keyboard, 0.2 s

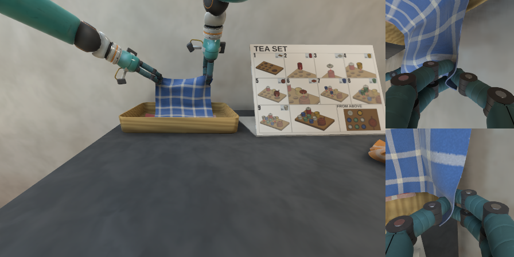R 62 20 564, -1 89 46, -1 -46 89, 0, tips 0 -7 146, 12 4 147, -12 3 147. L -144 19 563, 69 49 54, -62 0 79, 0, tips 0 9 147, 12 -4 147, -12 -4 148. Base. Head 0 23. Camera 975, 0 39 92, 100 0 0

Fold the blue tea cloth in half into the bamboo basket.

R> f1 w1 L> f1
